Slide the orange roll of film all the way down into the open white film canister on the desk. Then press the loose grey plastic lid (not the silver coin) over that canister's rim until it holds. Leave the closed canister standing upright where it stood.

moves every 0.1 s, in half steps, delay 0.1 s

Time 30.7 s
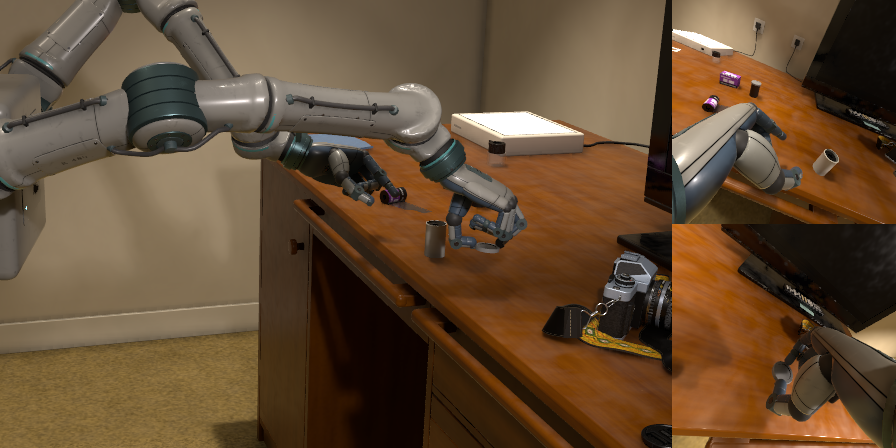C517 R553622616507600501600493501008t518527604i518568605m507532574r492528567l483531559e449568574 L519617671564552444434500425026t515483622i516421623m506464586r492468578l482468571e416541715

R463488590501480498500m500500497r500500497l501500499
R462488593500480500500
R463486590500480500500
R464486588501478498500
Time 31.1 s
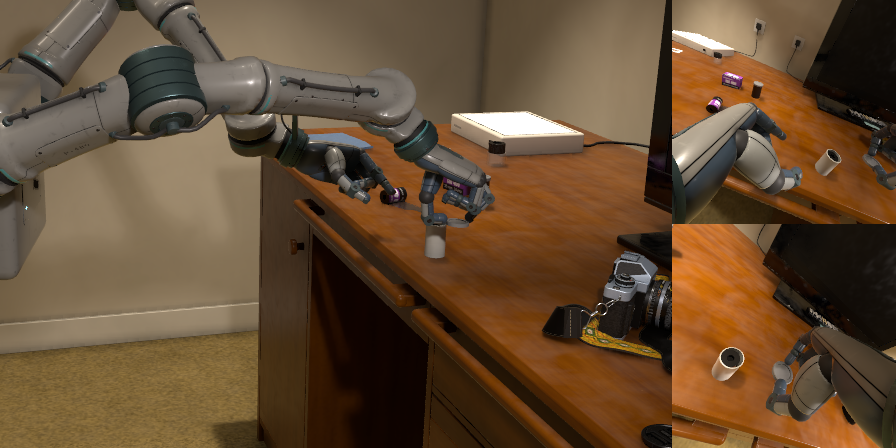C517 R545619636507600501598492516008t518527604i518568605m507532571r492528565l483531557e448563579 L518616672564552444433500425026t515483622i516421623m506464586r492468578l482468571e414541716

R470496573501480498500
R481514547500488500500
R491524525502494501500
R497516510
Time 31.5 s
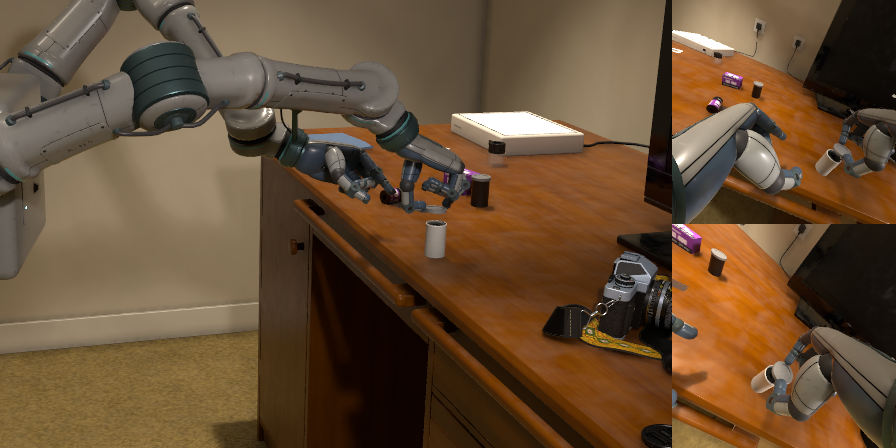C517 R540619649508600502596492528008t518527604i518568605m507532571r492528565l483531557e448563584 L518616672564552444434500425026t515483622i516421623m506464586r492468578l482468571e414541716

hold
hold
hold
hold
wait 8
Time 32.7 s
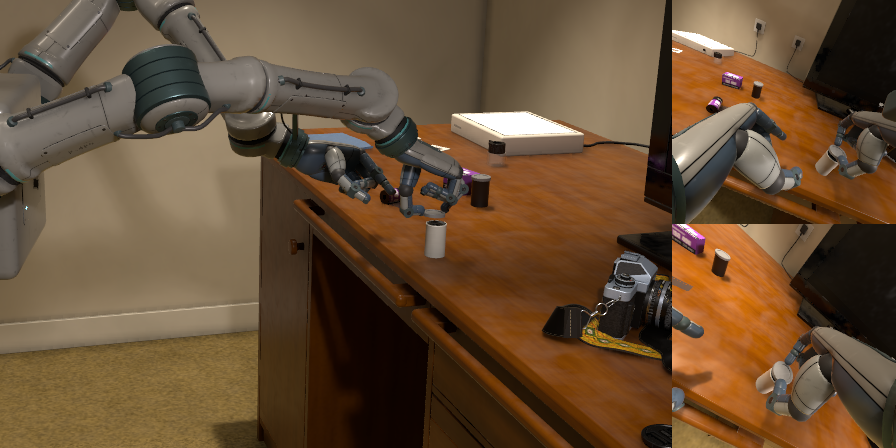C517 R540621650508600503596491528008t518527604i518568605m507532571r492528565l483531557e448564584 L518616672564552444434500425026t515483622i516421623m506464586r492468578l482468571e414541716

hold
hold
hold
hold
Rt499505498i501492496m500501499r499501498
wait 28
Rt498505499
hold
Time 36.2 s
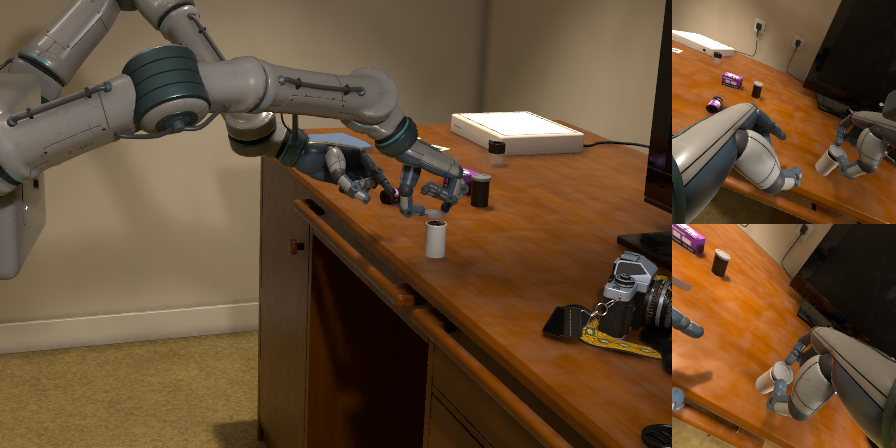C517 R540621650508600503596491528008t518527604i518568605m507533570r492529564l483531557e448564584 L518616672564552444434500425026t515483622i516421623m506464586r492468578l482468571e414541716

hold
hold
hold
hold
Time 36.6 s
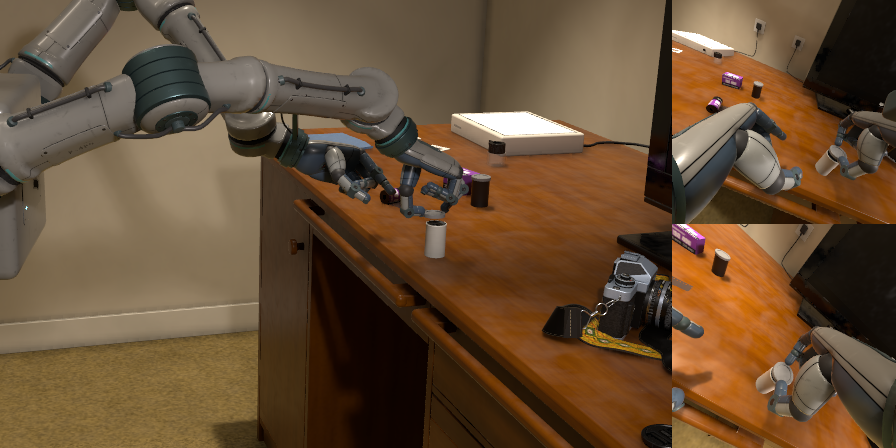C517 R540621650508600503596491528008t516527605i518567605m507533570r492529564l483531557e448564584 L518616672564552444434500425026t515483622i516421623m506464586r492468578l482468571e414541716

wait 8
Rt501506498
hold
hold
hold
hold
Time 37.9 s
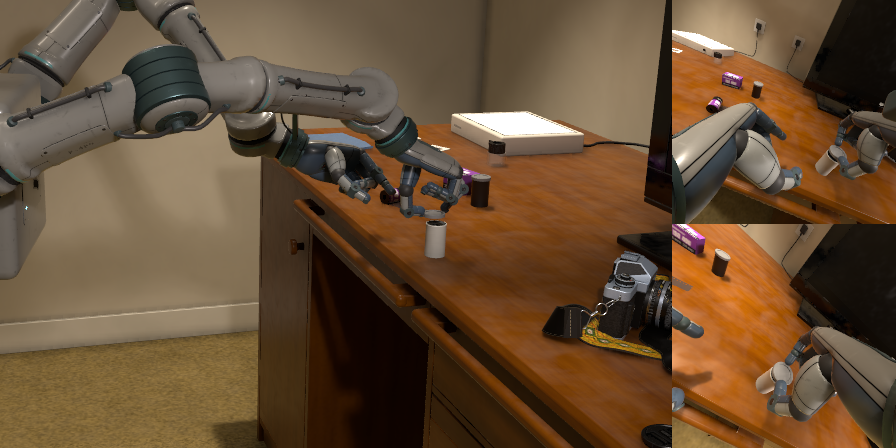C517 R540621650508600503596491528008t517527605i518567605m507533570r492529564l483531557e448564584 L518616672564552444434500425026t515483622i516421623m506464586r492468578l482468571e414541716

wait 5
R504504499504500501500
R509510498506500502500
R507514498506500502500
R502512499
R500510500
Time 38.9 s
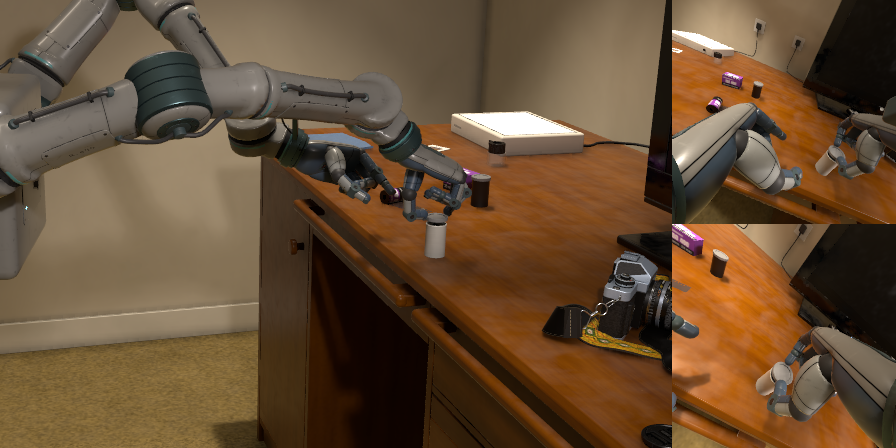C517 R541623650507600506596491528008t517527605i518567605m507533570r492529564l483531557e449566583 L518616672564552444434500425026t515483622i516421623m506464586r492468578l482468571e414541716

R500508500
R500506500
hold
hold
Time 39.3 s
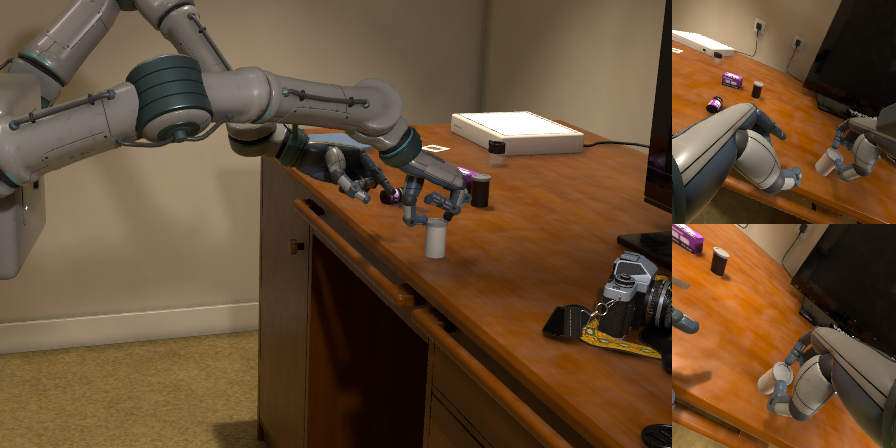C517 R541624650507600506596491528008t517527605i518567605m507533570r492529564l483531557e450566583 L518616672564552444434500425026t515483622i516421623m506464586r492468578l482468571e414541716

hold
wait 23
R500506500
R500512500
R500516500
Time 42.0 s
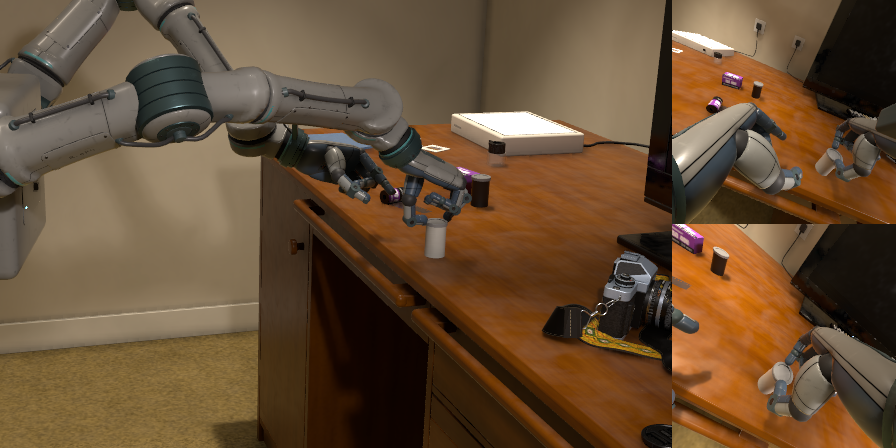C517 R541624650508599507596491528008t517527605i518567605m507533570r492529564l483531557e450567583 L518616672564552444434500425026t515483622i516421623m506464586r492468578l482468571e414541716

R500520500
hold
hold
R500508500t501506498i501493498
